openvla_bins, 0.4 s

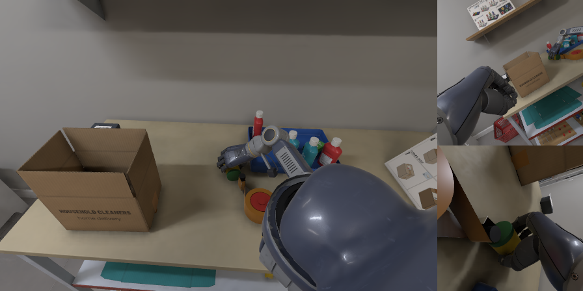R 53 89 808, -9 41 91, -98 13 -16, 49, tips 16 15 125, 21 78 125, 4 79 125, -13 76 121, -28 75 109. L -500 256 127, 29 38 88, -15 92 -35, 0, tips 15 -41 123, 22 -51 125, 5 -49 125, -13 -51 122, -28 -53 109. Base. Head -45 41. Camera 630, 0 -76 -65

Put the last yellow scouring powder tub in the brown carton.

127 100 108 113 131 138 92 125 112 134 128 137 130 128 133 130 129 129 129 128 128 128 128 128 128 128 128 128 0 128 128 128 128 128 128 128 128 128 128 128 128 128 128 128 128 128 128 128 128
